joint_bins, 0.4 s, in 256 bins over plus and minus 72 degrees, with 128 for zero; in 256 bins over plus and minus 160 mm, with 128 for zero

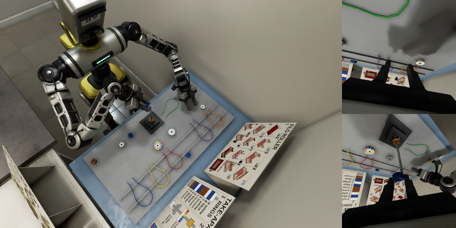R joints 66 20 -50 125 58 -100 38, 406 9 240, 44 43 -79, -70 71 0, 27. L joints 27 45 -29 113 33 -77 36, 518 259 71, 62 -4 -78, 3 100 -2, 42. Torso joints 462. Base. Camera 734 -233 984, -26 35 -90, 72 69 6

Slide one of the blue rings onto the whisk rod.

129 123 125 124 125 129 129 0 133 125 131 113 119 121 139 98 128 128 128 128
